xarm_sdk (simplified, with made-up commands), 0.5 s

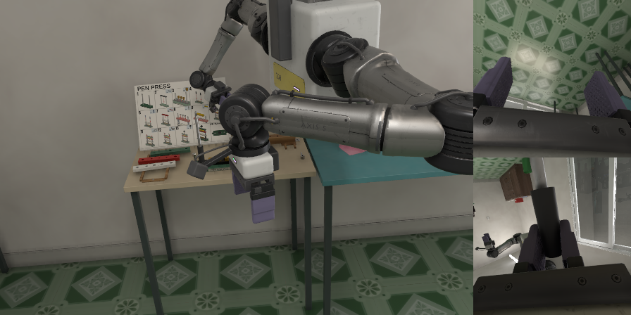R 113 -520 1028, -45 80 -40, -87 -49 0, 22. L 340 420 1189, 0 0 -100, 0 -100 0, 94. Base. Camera 545 1091 1628, -23 -86 -45, -95 30 -8
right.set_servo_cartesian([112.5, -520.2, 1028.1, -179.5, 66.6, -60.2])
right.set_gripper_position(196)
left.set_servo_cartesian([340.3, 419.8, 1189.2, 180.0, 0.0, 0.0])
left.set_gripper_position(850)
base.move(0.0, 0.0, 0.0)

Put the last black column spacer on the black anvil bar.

right.set_servo_cartesian([112.9, -520.2, 932.5, -180.7, 66.8, -61.3])
right.set_gripper_position(4)
left.set_servo_cartesian([340.2, 419.7, 1189.2, 180.0, 0.0, 0.0])
base.move(-0.1, 0.0, 0.0)
